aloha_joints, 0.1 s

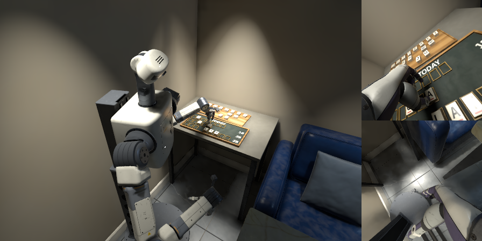R joints 15 29 -52 109 51 -84 54, 285 -30 722, -74 26 -62, 68 25 -69, 96, tips 15 -12 123, 21 106 124, 4 106 125, -13 107 122, -28 104 102. L joints -24 23 50 117 12 -83 38, 267 625 828, 2 2 -100, -33 -94 -3, 27, tips 15 -18 124, 15 -75 125, 7 -44 68, -10 -40 59, -22 -41 54. Torso joints 693. Base. Camera 371 -681 1672, -21 81 -54, 97 24 -2
[-0.417, 0.399, 0.869, 2.049, 0.206, -1.446, 0.672, 0.28, 0.015, -0.018, 0.124, 0.015, -0.075, 0.125, 0.007, -0.044, 0.068, -0.010, -0.040, 0.059, -0.022, -0.041, 0.054, 0.269, 0.505, -0.909, 1.900, 0.890, -1.458, 0.937, 1.00, 0.015, -0.012, 0.123, 0.021, 0.106, 0.124, 0.004, 0.106, 0.125, -0.013, 0.107, 0.122, -0.028, 0.104, 0.102, 0.693, 0.000, 0.000, 0.000]

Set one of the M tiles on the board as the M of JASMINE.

[-0.356, 0.519, 0.905, 1.990, 0.273, -1.519, 0.663, 0.28, 0.015, -0.018, 0.124, 0.015, -0.075, 0.125, 0.006, -0.044, 0.074, -0.010, -0.041, 0.064, -0.021, -0.040, 0.058, 0.270, 0.505, -0.908, 1.904, 0.891, -1.461, 0.939, 1.00, 0.015, -0.012, 0.123, 0.021, 0.106, 0.124, 0.004, 0.106, 0.125, -0.013, 0.107, 0.122, -0.028, 0.104, 0.102, 0.692, 0.000, 0.000, 0.000]
